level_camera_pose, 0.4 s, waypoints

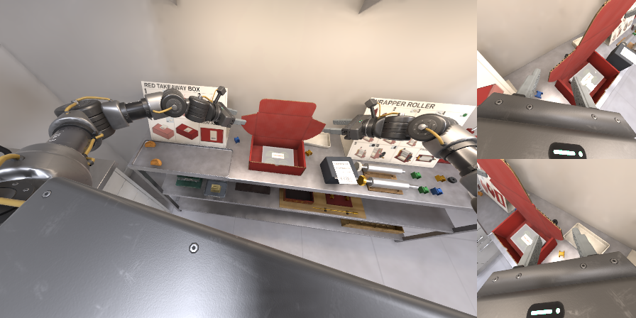R 392 509 495, -55 57 61, 74 0 67, 60. L 1 508 548, 70 57 43, 53 0 -85, 61. Base. Head 17 57. Camera 727, 0 84 54, 100 0 0
R598627374445557561574500567060 L500627387570557543553500415061 B500500500 E500500

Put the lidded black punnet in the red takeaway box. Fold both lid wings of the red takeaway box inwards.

R592634381445558561574500567060 L508634392569557544553500415061
